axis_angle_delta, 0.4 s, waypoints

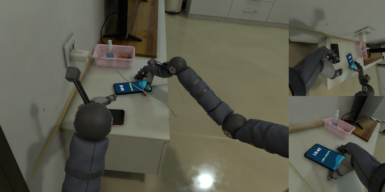R 756 -223 382, 23 34 -91, 93 -36 10, 96, tips 15 -9 124, 21 103 125, 4 103 125, -12 103 122, -28 102 104. L 578 82 562, 35 -89 -27, -65 -44 62, 32, tips 15 -23 124, 21 -70 125, 4 -71 125, -12 -71 122, -27 -73 110. Camera 156 360 983, 55 -56 -62, -66 -74 9

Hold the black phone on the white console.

right position: 1.2 1.4 -0.4; rotation: -0.81 0.55 -0.21 22.5; thumb: 0.0 0.0 0.0; index: 0.0 -0.1 0.0; middle: 0.0 0.0 0.0; ring: 0.0 0.0 0.0; little: 0.0 -0.1 0.1
left position: 0.0 0.0 0.0; gripper: 3.3; thumb: 0.0 0.0 0.0; index: 0.0 0.0 0.0; middle: 0.0 0.0 0.0; ring: 0.0 0.0 0.0; little: 0.0 0.0 0.0
